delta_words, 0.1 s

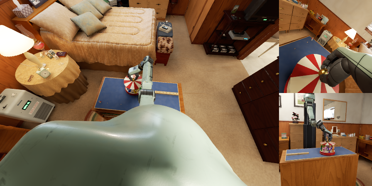R -61 778 592, -6 100 0, -100 -6 3, 17, tips 19 34 149, 32 70 151, 8 71 150, -13 49 73. Base. Head 21 62. Camera 1726, 0 88 48, 100 0 0

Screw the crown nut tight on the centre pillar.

R right 1 up 1 near 1 cw 6 close 16t502518495i497489496m499492496r500501498 B500500500 E499500
